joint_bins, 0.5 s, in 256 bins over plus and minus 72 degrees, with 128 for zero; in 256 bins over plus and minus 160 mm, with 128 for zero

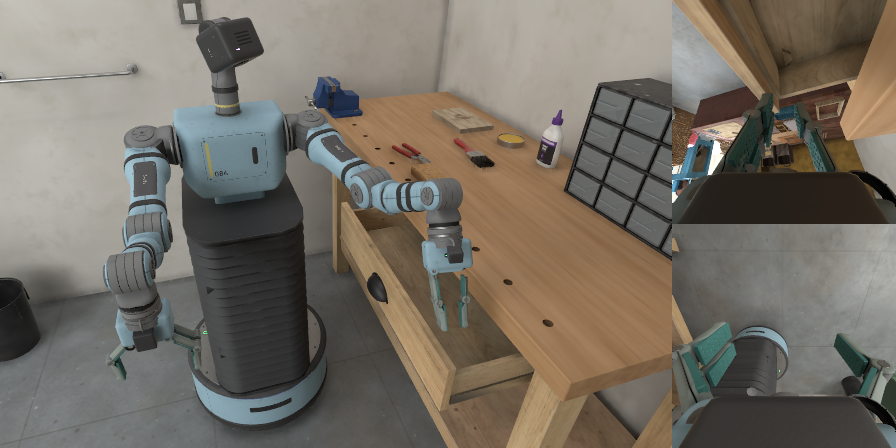R joints 69 0 45 0 -115 0, 553 -212 795, 0 0 -100, 0 -100 0, 120. L joints 75 15 43 15 -87 152, 662 324 874, 53 -6 -84, 28 96 10, 27. Torso joints 158. Camera 1167 -61 1465, -80 25 -54, 29 96 0

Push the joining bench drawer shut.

128 128 128 128 128 128 255 134 116 124 103 114 107 57 128
